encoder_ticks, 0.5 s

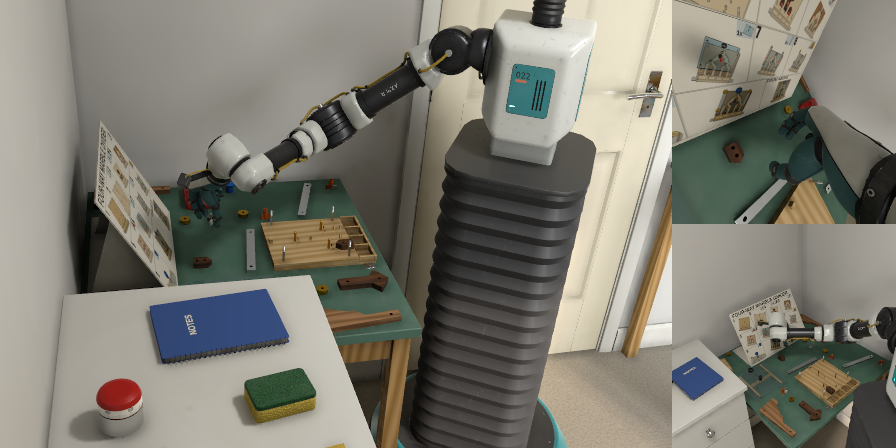R joints 9 50 77 17 -107 100, 301 -648 106, -12 10 -99, -47 -88 -3, 44, tips 15 17 124, 24 77 125, 6 76 125, -10 40 66, -22 39 60. Torso joints 388. Base. Camera 1677 120 978, -83 -28 -49, -35 94 6
2153,2619,2924,2240,830,3188,44,15,17,124,24,77,125,6,76,125,-10,40,66,-22,39,60,388,0,0,2048

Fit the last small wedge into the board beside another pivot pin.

2152,2620,2927,2241,829,3190,44,15,17,125,24,77,125,6,77,125,-10,41,65,-21,39,59,388,0,-21,2094
